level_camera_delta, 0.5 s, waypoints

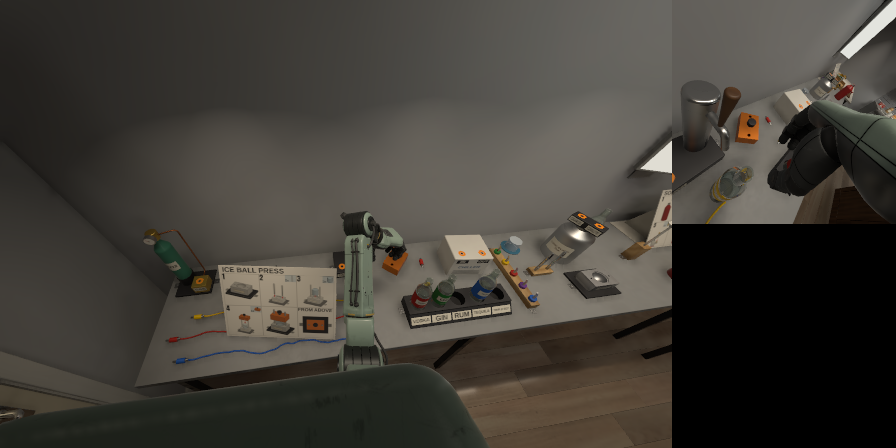R 164 702 522, 0 100 0, 89 0 45, 50, tips 19 22 149, 28 90 150, 5 91 150, -16 91 146. Base. Head 83 46. Camera 982, 0 72 69, 100 0 0

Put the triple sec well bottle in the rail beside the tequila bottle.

R451504511500504500501t500500500i500500500m500500500r500499500 B500500500
